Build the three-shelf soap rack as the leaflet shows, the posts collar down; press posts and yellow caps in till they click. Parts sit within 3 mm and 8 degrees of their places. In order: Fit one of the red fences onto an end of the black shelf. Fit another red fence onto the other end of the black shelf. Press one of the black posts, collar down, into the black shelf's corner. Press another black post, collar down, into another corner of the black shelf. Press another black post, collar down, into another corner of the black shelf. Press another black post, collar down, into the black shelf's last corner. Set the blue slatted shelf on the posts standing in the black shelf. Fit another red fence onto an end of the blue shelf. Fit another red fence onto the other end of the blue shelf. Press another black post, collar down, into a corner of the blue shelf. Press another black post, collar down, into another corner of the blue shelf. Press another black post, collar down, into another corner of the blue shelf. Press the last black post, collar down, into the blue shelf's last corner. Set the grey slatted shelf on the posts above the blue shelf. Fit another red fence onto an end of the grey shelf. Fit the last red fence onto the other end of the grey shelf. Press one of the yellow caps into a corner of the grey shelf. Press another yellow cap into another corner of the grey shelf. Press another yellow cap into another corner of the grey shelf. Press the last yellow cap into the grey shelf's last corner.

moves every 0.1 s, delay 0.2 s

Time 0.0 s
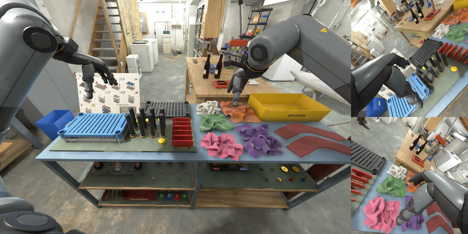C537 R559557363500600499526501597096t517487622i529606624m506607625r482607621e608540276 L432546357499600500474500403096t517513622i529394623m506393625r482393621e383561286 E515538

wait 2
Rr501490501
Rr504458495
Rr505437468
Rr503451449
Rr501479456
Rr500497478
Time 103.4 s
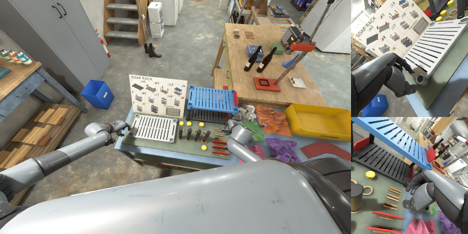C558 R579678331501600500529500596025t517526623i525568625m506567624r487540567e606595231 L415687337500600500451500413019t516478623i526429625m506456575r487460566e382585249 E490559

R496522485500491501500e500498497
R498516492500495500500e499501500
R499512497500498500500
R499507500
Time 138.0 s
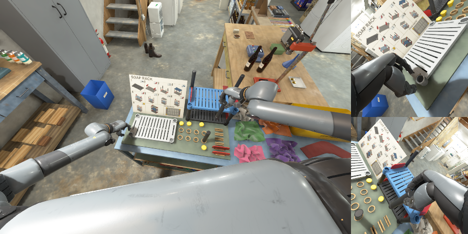C559 R570626355499600501469499595015t517532623i525563625m506563625r487542557e625543262 L415687337500600500451500413019t516478623i526429625m506456575r487460566e382585248 E490559

R543483516501505500500
R544486515501505500500
R538491511500505499500
R528497508500504499500
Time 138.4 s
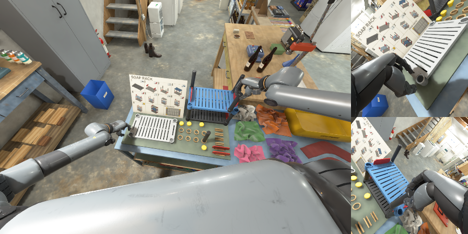C558 R589619362499600502476498597015t517532623i525563625m506563625r487542557e624537259 L415687337500600500451500413019t516478623i526429625m506456575r487460566e382585248 E490559

R516502505
R506505502
R501505500
R500503500
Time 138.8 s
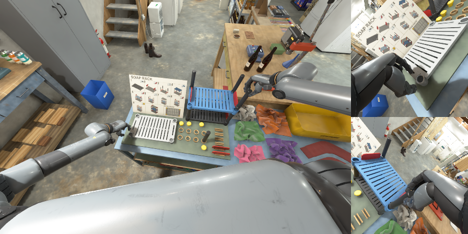C559 R597619365499600502480498598015t517532623i525563625m506563625r487542557e624537260 L415687337500600500451500413019t516478623i526429625m506456575r487460566e382585248 E490559

R501502500
hold
hold
hold
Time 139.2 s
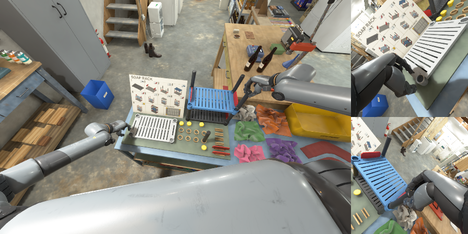C558 R598620365499600502480498598015t517532623i525563625m506563625r487542557e624536260 L415687337500600500451500413019t516478623i526429625m506456575r487460566e382585248 E490559

hold
hold
R499499499
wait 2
R500500500
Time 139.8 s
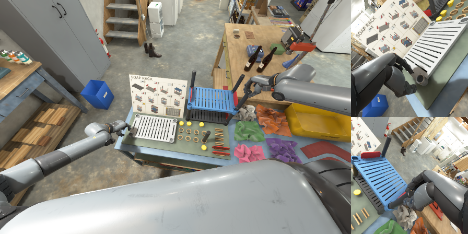C558 R597620365499600502480498598015t517532623i525563625m506563625r487542557e624536260 L415687337500600500451500413019t516478623i526429625m506456575r487460566e382585248 E490559

hold
hold
R500504501501500501500e499496503
R500508501e498494506
R500509500501500501500e498496506
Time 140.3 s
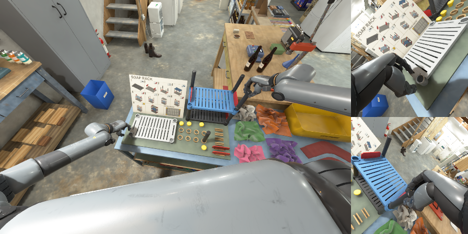C558 R597621365499600503480497598015t517532623i525563625m506563625r487542557e624536261 L415687337500600500451500413019t516478623i526429625m506456575r487460566e382585248 E490559

R500510500e499498505
R501513499e501506503
R500515500t506533486i498482493m500481491r500501499e503517500
R500515500
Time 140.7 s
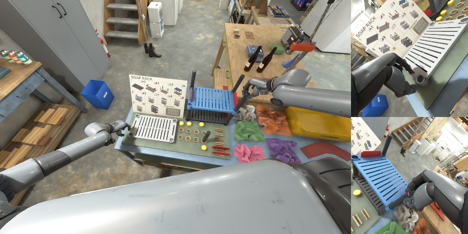C559 R598627365498600503480496598015t517532623i525563625m506563625r486542557e623535263 L415688337500600500451500413019t516478623i526429625m506456575r487460566e382585248 E490559

R500515498
R501515497
R501513498t504534484m500483492
R501508499
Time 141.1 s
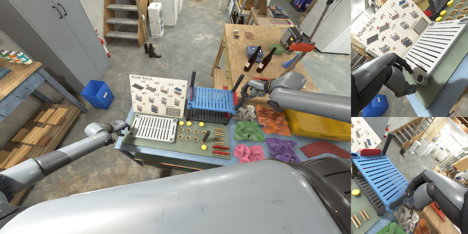C558 R597627367499600505479495598015t517532623i525562624m506563624r486543556e624540265 L415687337500600501451500413019t516478623i526429625m506456575r487460566e382585250 E490559

R500503499 L500501502
R501499499
R500496499
R499495499
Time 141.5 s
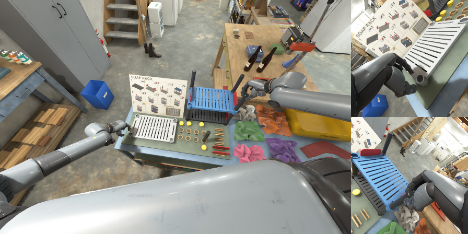C559 R597627365498600503480496598015t516531623i525562624m506563624r486543556e624537263 L415687336500600500451500413019t516478623i526429625m506456575r487460566e382585248 E490559

R499494499e498491502 L500499500
Re498492502
hold
R500498500
